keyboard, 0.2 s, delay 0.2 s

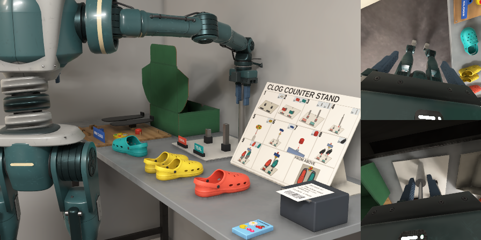R 231 325 1857, -1 100 0, 55 0 -84, 31. L -484 217 1709, 0 100 0, 100 0 -1, 110. Base. Camera 1294, 0 21 98, 100 1 0

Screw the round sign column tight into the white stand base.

R> e20 x11
